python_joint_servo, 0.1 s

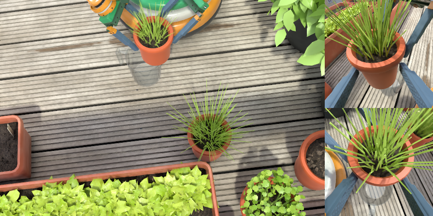R joints 4 36 -6 128 64 -90 149, 324 -108 284, 23 54 -81, 92 -40 -1, 80. L joints -12 9 -16 130 43 -71 140, 317 -24 285, 39 -75 -54, -88 -47 1, 80. Torso joints 200. Camera 1012 -49 1400, -37 -1 -93, 11 99 -6
right.servo_j([0.078, 0.631, -0.113, 2.237, 1.114, -1.575, 2.609])
right.gripper.move(0.080)
left.servo_j([-0.213, 0.151, -0.272, 2.262, 0.749, -1.235, 2.437])
left.gripper.move(0.080)
torso.move(0.200)

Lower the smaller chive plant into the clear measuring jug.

right.servo_j([-0.100, 0.681, 0.038, 2.314, 1.138, -1.527, 2.614])
left.servo_j([-0.178, 0.128, -0.345, 2.220, 0.751, -1.242, 2.401])
